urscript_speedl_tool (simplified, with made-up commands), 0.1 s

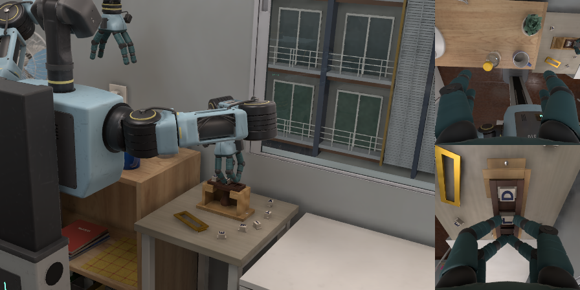R 68 640 1525, 17 98 -9, 50 -1 86, 14, tips 18 -15 131, 19 15 131, -19 6 128, -19 -6 128. L -314 308 1674, 0 100 0, 88 0 -48, 112, tips 19 66 131, 19 -66 131, -19 -66 131, -19 66 131. Base. Camera 753, 1 33 94, 100 -4 0

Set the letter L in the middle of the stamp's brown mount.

right: speedl(in_tool([0.002, -0.003, -0.006, 0.03, 0.00, 0.00]), a=5)
right: rq_move(220)
right: set_thumb([0.000, -0.031, 0.006])
right: set_index([0.000, 0.042, 0.010])
right: set_middle([0.000, 0.027, 0.006])
right: set_ring([0.000, -0.027, 0.006])
left: speedl(in_tool([0.000, 0.000, 0.000, 0.00, 0.00, 0.00]), a=5)
left: rq_move(0)
left: set_thumb([0.000, 0.000, 0.000])
left: set_index([0.000, 0.000, 0.000])
left: set_middle([0.000, 0.000, 0.000])
left: set_ring([0.000, 0.000, 0.000])
set_base([0.000, 0.000, 0.00])
